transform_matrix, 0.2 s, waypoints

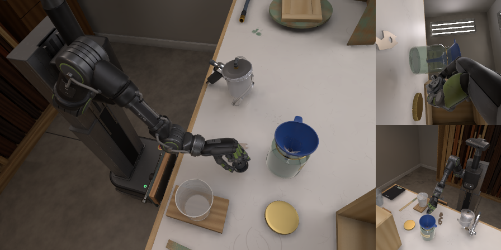R 618 -190 998, 65 -35 -67, 70 61 36, 27, tips 16 23 113, 17 81 113, 6 51 62, -12 46 56, -25 44 52. Camera 635 -498 1678, -25 50 -83, 95 29 -12
matrix: -0.286 0.704 0.650 0.618 0.708 0.613 -0.352 -0.190 -0.646 0.360 -0.673 0.998; gripper: 0.027; thumb: 0.016 0.023 0.113; index: 0.017 0.081 0.113; middle: 0.006 0.051 0.062; ring: -0.012 0.046 0.056; little: -0.025 0.044 0.052

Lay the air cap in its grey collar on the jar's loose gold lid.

matrix: -0.153 0.778 0.610 0.634 0.864 0.404 -0.299 -0.203 -0.479 0.481 -0.734 1.004; gripper: 0.012; thumb: 0.017 0.034 0.110; index: 0.018 0.071 0.113
